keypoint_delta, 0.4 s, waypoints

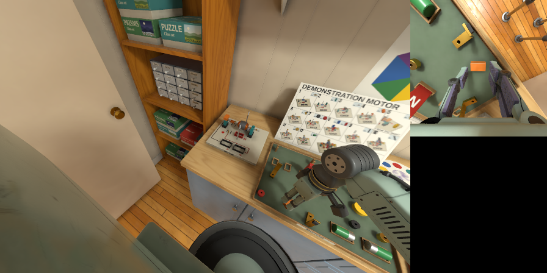R 315 501 172, -1 100 0, -95 0 -30, 44. Base. Camera 559, 0 72 69, 100 0 0

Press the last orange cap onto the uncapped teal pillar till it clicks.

R500504500500499500500499500 B500500500
